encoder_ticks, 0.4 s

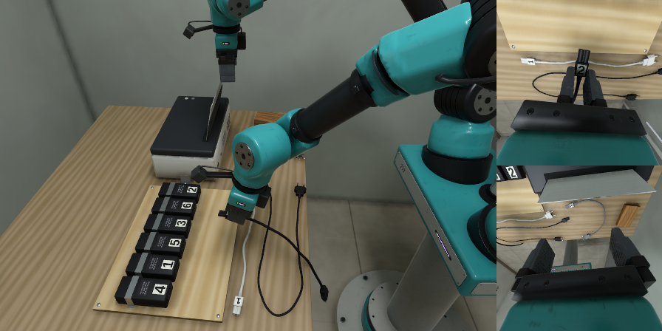R joints -12 35 80 -21 70 20, 686 -234 308, 0 0 -100, 0 -100 0, 94. L joints -14 38 110 -44 28 36, 654 139 145, 24 -6 -97, -24 -97 0, 18. Camera 621 624 695, 2 -76 -65, -100 -1 -2
1916,2448,2961,1809,2845,2273,94,1894,2486,3300,1549,2368,2457,18

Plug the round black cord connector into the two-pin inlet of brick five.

1916,2448,2960,1810,2845,2273,94,1939,2606,3196,1481,2349,2556,0
